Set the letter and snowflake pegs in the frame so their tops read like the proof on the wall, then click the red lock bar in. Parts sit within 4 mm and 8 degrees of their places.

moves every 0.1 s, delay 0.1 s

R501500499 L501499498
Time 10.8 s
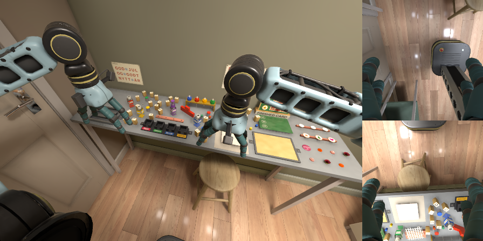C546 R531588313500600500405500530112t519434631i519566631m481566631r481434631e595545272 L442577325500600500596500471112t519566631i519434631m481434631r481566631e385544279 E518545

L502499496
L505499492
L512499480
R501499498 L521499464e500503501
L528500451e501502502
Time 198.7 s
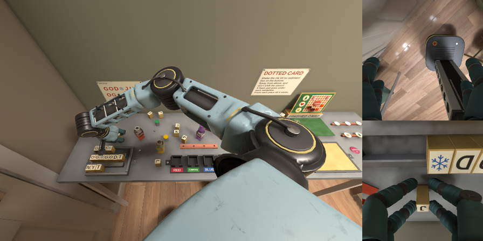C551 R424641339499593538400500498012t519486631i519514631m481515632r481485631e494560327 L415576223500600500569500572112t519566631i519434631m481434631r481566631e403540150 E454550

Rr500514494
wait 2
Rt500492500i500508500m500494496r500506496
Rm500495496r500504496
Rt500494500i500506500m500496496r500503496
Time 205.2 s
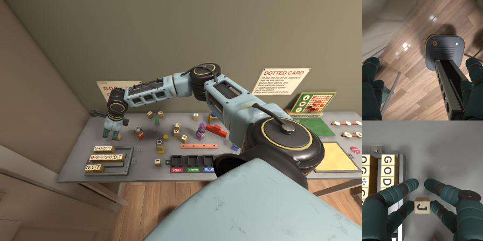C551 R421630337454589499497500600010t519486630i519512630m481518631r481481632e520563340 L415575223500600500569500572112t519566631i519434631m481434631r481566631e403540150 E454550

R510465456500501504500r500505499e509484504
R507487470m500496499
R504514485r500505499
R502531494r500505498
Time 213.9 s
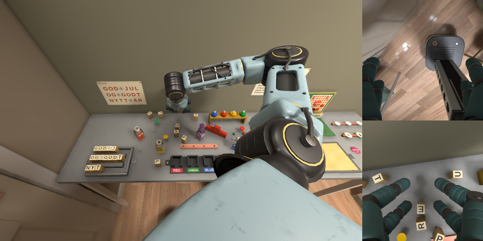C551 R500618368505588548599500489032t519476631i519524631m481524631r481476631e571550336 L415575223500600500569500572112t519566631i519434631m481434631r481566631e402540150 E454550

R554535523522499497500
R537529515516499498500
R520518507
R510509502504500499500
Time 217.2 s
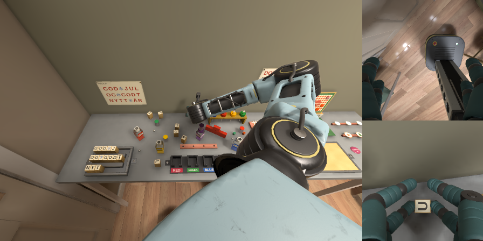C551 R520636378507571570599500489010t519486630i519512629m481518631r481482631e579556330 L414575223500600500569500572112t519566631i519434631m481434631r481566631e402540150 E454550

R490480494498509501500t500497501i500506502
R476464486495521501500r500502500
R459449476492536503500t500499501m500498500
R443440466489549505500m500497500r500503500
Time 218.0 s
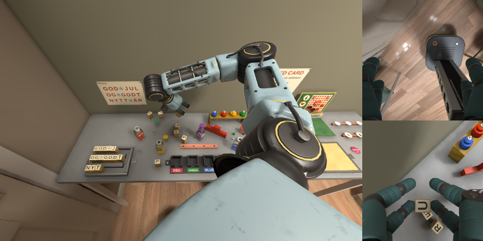C551 R497613363541582539566502425017t519483631i519517631m481519632r481482632e552549342 L415575223500600500569500572112t519566631i519434631m481434631r481566631e402540150 E454550

R428490447493563515500m500495499r500504499
R430496449496562515500r500505499
R440499456498553513500
R457500467499539510500m500495498
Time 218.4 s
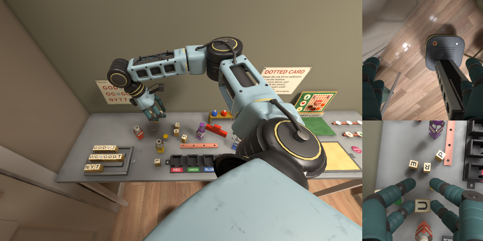C551 R475608346542591503505501400017t519483631i519517631m481518632r481482632e530547343 L415574223500600500569500572112t519566631i519434631m481434631r481566631e402539150 E454550

R474500480499524506500
R488500490m500494498r500506498
hold
hold
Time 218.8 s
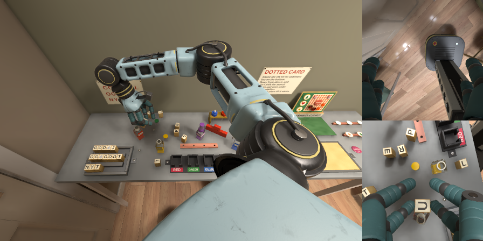C551 R466608340535593492478500403017t519483631i519517631m481518631r481482632e523549342 L415574223500600500569500572112t519566631i519434631m481434631r481566631e402539150 E454550

Rm500494498
hold
Rr500507497
Rm500493498
hold
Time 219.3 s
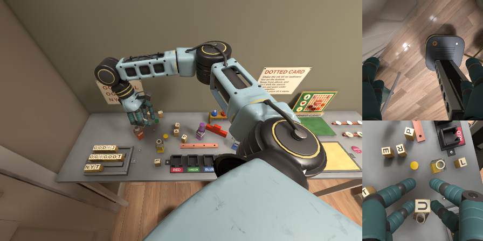C551 R465609339535593492477500403017t519483631i519517631m481518631r481482631e523549342 L415574223500600500569500572112t519566631i519434631m481434631r481566631e402539150 E454550

R502500500
Rm500493497
Rm500492497r500507498
Rr500508498
hold
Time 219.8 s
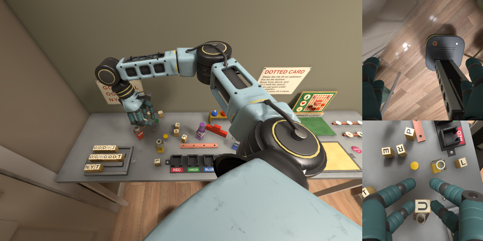C551 R466609340535593492477500403017t519483631i519517631m481518631r481482631e523549342 L415574223500600500569500572112t519566631i519434631m481434631r481566631e402539150 E454550

hold
B500500505
B500500518
Rm500492497r500509497 B500500536
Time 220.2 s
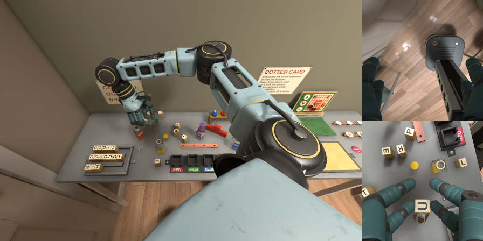C551 R466609340535593492477500403017t519483631i519517631m481518631r481482631e523549342 L415574223500600500569500572112t519566631i519434631m481434631r481566631e402539150 E454550

B500501552
Rm500491497 B500501562
B500501564
Rm500491498 B501500559
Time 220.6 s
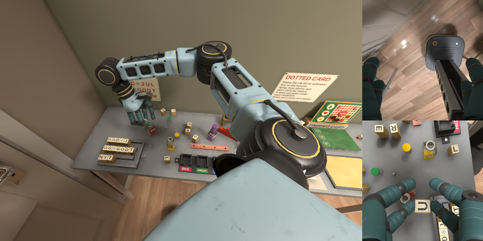C551 R466609339535593492477500403017t519483631i519517631m481518631r481482631e523549341 L415574223500600500569500572112t519566631i519434631m481434631r481566631e402539150 E454550

Rr500510497 B501500546
B500500528
R502500500500500501500
Rm500490497
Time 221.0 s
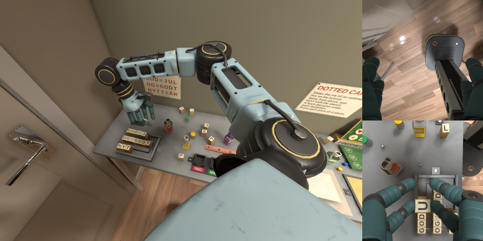C551 R466609340535593492477500403017t519483631i519517631m481518632r481482631e523549342 L415574223500600500569500572112t519566631i519434631m481434631r481566631e403539150 E455550

hold
Rr500510497
hold
Rm500489496
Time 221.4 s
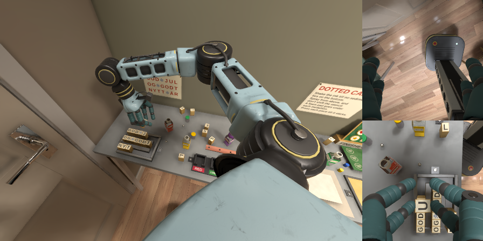C551 R465609339534594492477500403017t519483631i519517631m481518632r481483631e523549342 L415574223500600500569500572112t519566631i519434631m481434631r481566631e402539150 E454550

hold
hold
hold
R501497500500500498500m500489496r500511496
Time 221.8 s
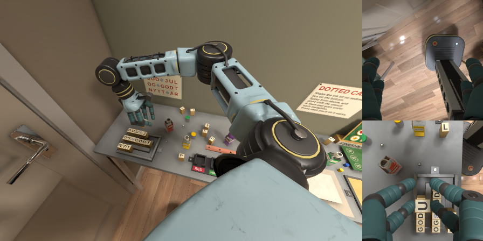C551 R466609339534594492477500403017t519483631i519517631m481518631r481482631e523549342 L415574223500600500569500572112t519566631i519434631m481434631r481566631e402539150 E454550

R501495500499500494500
R500499501496501485500e470496491
R499508502494501476500e451494482
R499524503493501474500e443502477
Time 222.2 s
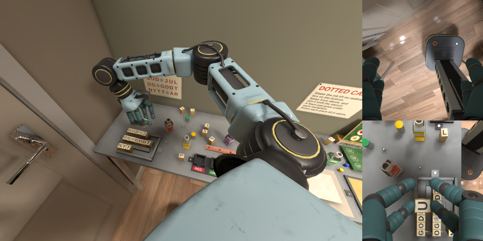C551 R466608340542590489477500403017t519483631i519517631m481518631r481482631e520549341 L415574223500600500569500572112t519566631i519434631m481434631r481566631e402539150 E454550

R498538503495501477500m500488496e445515475
R499547502r500512496e459524479
R501549501499500493500
R502539500
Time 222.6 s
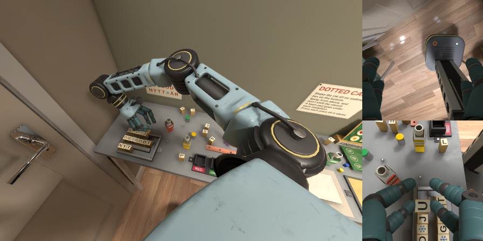C551 R466620340562577484475499403017t519483631i519517631m481517631r481482631e504552334 L415574223500600500569500572112t519566631i519434631m481434631r481566631e403539150 E454550

R503527499
R501514499
hold
Rm500488495
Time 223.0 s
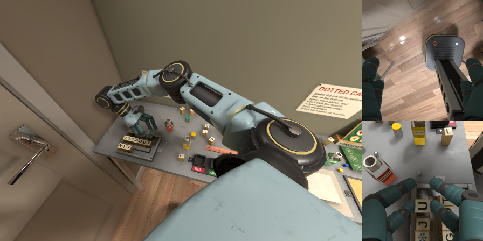C551 R466629340563576484476500403017t519483631i519517631m481517631r481482631e500558331 L415575223500600500569500572112t519566631i519434631m481434631r481566631e403539150 E454550

Rr500512495
Rm500487495
Rr500513495
R502500500
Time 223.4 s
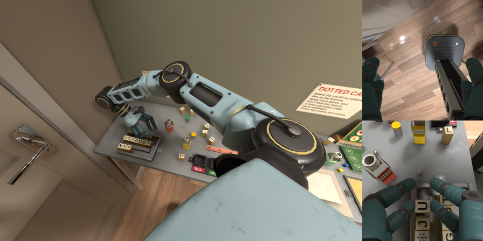C551 R466629340563576484476500403017t519483631i519517631m481517631r481482631e500558331 L415575223500600500569500572112t519566631i519434631m481434631r481566631e403539150 E454550

hold
R501503500
R501507500501499501500
R501511500
R501513500
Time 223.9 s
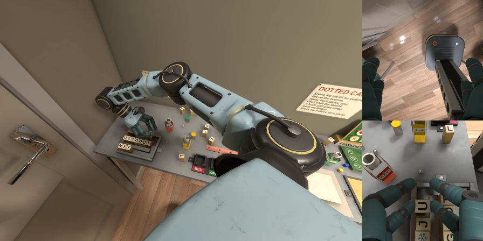C551 R466630341563576485476500403017t519483631i519517631m481517631r481483631e500559331 L415575223500600500569500572112t519566631i519434631m481434631r481566631e403539150 E454550

R500512500500500500500
R497509501
R496506501r500514495
R496503501
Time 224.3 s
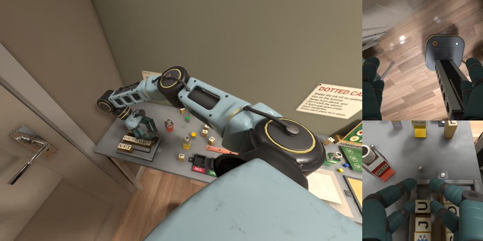C551 R465634341563576485476500403017t519483631i519517631m481517631r481483631e498561330 L415575223500600500569500572112t519566631i519434631m481434631r481566631e403539150 E454550

Rm500486495
hold
hold
hold
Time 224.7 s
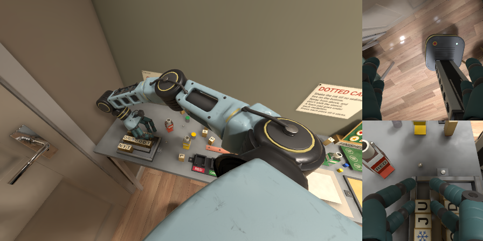C551 R464635341563576485476500403017t519483631i519517631m481517631r481483631e497563328 L415575223500600500569500572112t519566631i519434631m481434631r481566631e403539150 E454550

Rt500493500i500507500m500494497r500506497
Rm500495497r500505497
Rt500494500m500496497r500504497
Rm500497498r500503498
Rm500498498r500502498
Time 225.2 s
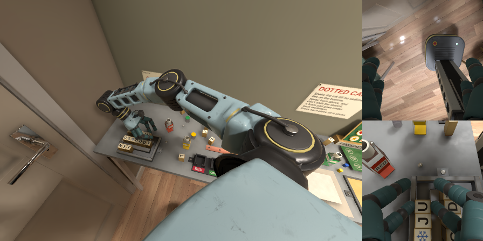C551 R464635341563576485476500403031t519476631i519523631m481518630r481482630e497563328 L415575223500600500569500572112t519566631i519434631m481434631r481566631e403539150 E454550

Rm500499499r500501499
Rm500500499r500500499
Rm500501500
Rm500502500r500499500
Rm500502501r500498501
Rm500503501r500497501
Rm500503501r500496501
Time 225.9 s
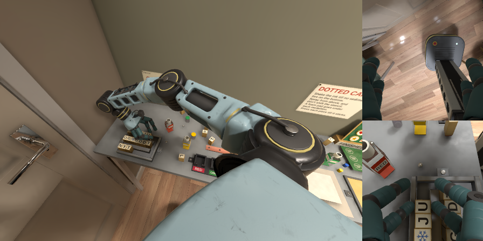C551 R464635341563576485476500403032t519476631i519524631m481521630r481480630e497563328 L415575223500600500569500572112t519566631i519434631m481434631r481566631e403539150 E454550

Rm500503501r500497501
R501499500m500504501
R502497500
R502494500m500504501
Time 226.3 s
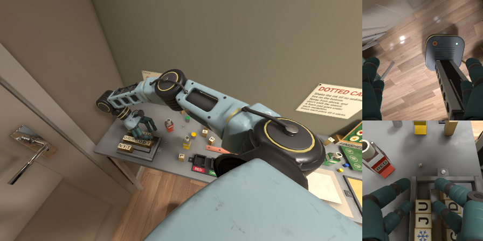C551 R464635341563576485476500403032t519476631i519524631m481522630r481477631e497563328 L415575223500600500569500572112t519566631i519434631m481434631r481566631e403539150 E454550

R502489499m500504501
R506481496500505502500m500501501
R512475492501511504500m500499500
R527478482504526508500e555474534
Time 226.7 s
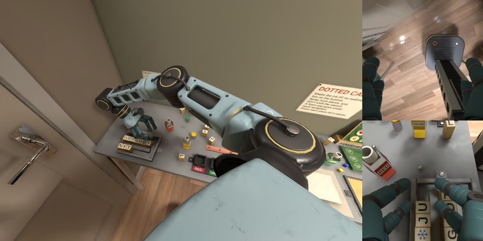C551 R464631341562577484474500403032t519476631i519524631m481525631r481477631e498561330 L415575223500600500569500572112t519566631i519434631m481434631r481566631e403539150 E454550

R541486472507541513500e584473539 Le499501502
R553494462511555516500e609476535 Le499501502
R559497455513562516500e622483522
R560499451516566515500e625490504
